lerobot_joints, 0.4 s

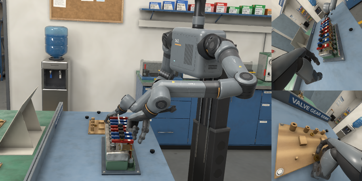R joints -20 32 -27 96 -19 -69 106, 356 -383 7, 0 0 -100, 40 -92 0, 16, tips 17 23 108, 26 69 109, 6 44 75, -13 40 67. L joints 15 65 -24 103 90 -58 -60, 539 300 217, 17 4 -98, -25 97 0, 13, tips 16 -26 123, 25 -67 125, 6 -43 74, -13 -40 67. Torso joints 891. Base. Camera 1129 1417 719, -44 -87 -23, -89 45 5
{"right_j1.pos": -19.9, "right_j2.pos": 32.4, "right_j3.pos": -27.4, "right_j4.pos": 96.1, "right_j5.pos": -19.5, "right_j6.pos": -69.4, "right_j7.pos": 106.4, "right_grip.pos": 17, "right_thumb_x.pos": 17.2, "right_thumb_y.pos": 23.4, "right_thumb_z.pos": 107.9, "right_index_x.pos": 26.0, "right_index_y.pos": 68.7, "right_index_z.pos": 108.5, "right_middle_x.pos": 5.6, "right_middle_y.pos": 43.9, "right_middle_z.pos": 75.2, "right_ring_x.pos": -13.1, "right_ring_y.pos": 40.4, "right_ring_z.pos": 67.0, "left_j1.pos": 15.2, "left_j2.pos": 64.6, "left_j3.pos": -24.3, "left_j4.pos": 103.1, "left_j5.pos": 90.0, "left_j6.pos": -57.9, "left_j7.pos": -60.1, "left_grip.pos": 13, "left_thumb_x.pos": 16.3, "left_thumb_y.pos": -26.1, "left_thumb_z.pos": 123.5, "left_index_x.pos": 25.3, "left_index_y.pos": -67.0, "left_index_z.pos": 124.7, "left_middle_x.pos": 5.6, "left_middle_y.pos": -43.3, "left_middle_z.pos": 74.3, "left_ring_x.pos": -13.1, "left_ring_y.pos": -40.1, "left_ring_z.pos": 66.5, "t1.pos": 890.9, "forward.pos": 0.0, "left.pos": 0.0, "turn_left.pos": 0.0}

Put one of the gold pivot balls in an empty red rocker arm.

{"right_j1.pos": -19.8, "right_j2.pos": 32.4, "right_j3.pos": -27.4, "right_j4.pos": 95.9, "right_j5.pos": -19.3, "right_j6.pos": -69.4, "right_j7.pos": 106.3, "right_grip.pos": 12, "right_thumb_x.pos": 16.9, "right_thumb_y.pos": 23.8, "right_thumb_z.pos": 107.2, "right_index_x.pos": 24.8, "right_index_y.pos": 62.2, "right_index_z.pos": 108.9, "right_middle_x.pos": 5.6, "right_middle_y.pos": 43.9, "right_middle_z.pos": 75.4, "right_ring_x.pos": -13.1, "right_ring_y.pos": 40.4, "right_ring_z.pos": 67.1, "left_j1.pos": 15.3, "left_j2.pos": 64.5, "left_j3.pos": -24.4, "left_j4.pos": 103.0, "left_j5.pos": 90.0, "left_j6.pos": -57.9, "left_j7.pos": -60.1, "left_grip.pos": 13, "left_thumb_x.pos": 16.4, "left_thumb_y.pos": -26.1, "left_thumb_z.pos": 123.5, "left_index_x.pos": 25.2, "left_index_y.pos": -66.6, "left_index_z.pos": 124.7, "left_middle_x.pos": 5.6, "left_middle_y.pos": -43.3, "left_middle_z.pos": 74.5, "left_ring_x.pos": -13.2, "left_ring_y.pos": -40.4, "left_ring_z.pos": 66.2, "t1.pos": 890.8, "forward.pos": -0.1, "left.pos": 0.0, "turn_left.pos": 0.0}
